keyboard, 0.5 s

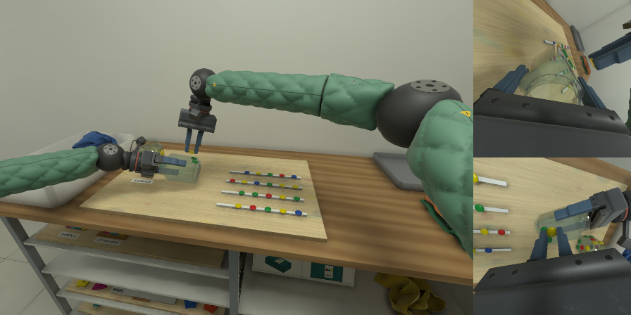R -147 290 640, -26 96 -8, -94 -27 -21, 19. L -200 366 645, 89 34 29, 45 -66 -60, 100. Camera 1264, 0 45 89, 100 0 0

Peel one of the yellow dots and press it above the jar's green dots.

R> a28 f27 s3 q4 j3 x19 L> x10
